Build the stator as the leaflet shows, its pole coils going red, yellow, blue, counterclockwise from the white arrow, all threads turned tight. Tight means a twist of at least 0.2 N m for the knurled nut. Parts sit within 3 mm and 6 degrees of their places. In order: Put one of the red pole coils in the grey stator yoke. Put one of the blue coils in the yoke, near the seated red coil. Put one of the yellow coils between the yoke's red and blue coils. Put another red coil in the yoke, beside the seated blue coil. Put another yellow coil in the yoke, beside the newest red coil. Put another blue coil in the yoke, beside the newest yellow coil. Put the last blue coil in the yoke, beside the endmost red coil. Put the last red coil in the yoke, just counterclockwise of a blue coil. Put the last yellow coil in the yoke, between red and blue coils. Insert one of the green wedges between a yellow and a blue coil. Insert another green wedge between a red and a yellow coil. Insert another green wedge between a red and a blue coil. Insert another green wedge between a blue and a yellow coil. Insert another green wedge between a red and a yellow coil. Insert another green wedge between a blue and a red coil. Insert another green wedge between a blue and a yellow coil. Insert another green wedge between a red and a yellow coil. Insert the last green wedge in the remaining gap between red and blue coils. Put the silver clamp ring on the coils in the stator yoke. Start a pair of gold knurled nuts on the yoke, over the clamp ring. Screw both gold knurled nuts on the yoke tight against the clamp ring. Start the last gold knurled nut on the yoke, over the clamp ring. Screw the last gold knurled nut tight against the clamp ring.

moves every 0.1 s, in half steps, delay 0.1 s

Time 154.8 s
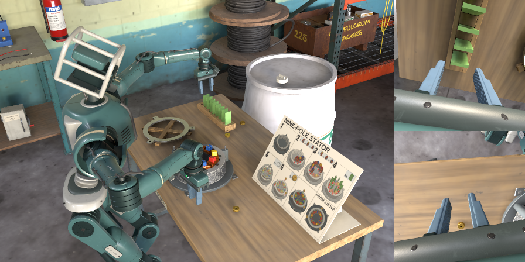C532 R482752537500600500442500581030e436692478 L497753752500600500412500453050e426699729

L500526500
L500540500
L500542500
L500532500
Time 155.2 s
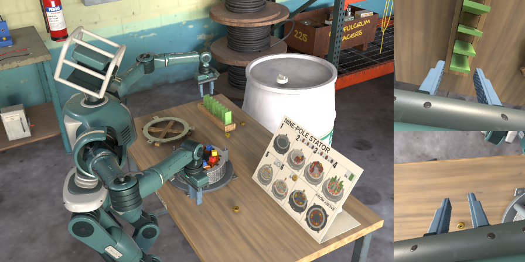C532 R482752537500600500442500581030e436692478 L497758752500600500412500453050e426701729

L500518500
hold
hold
hold
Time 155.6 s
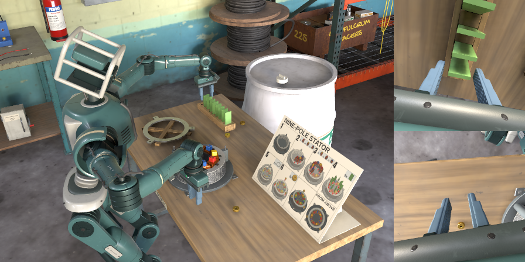C532 R482752537500600500442500581030e436692478 L497763752500600500412500453050e426703729

L500500500500500500479
hold
hold
hold
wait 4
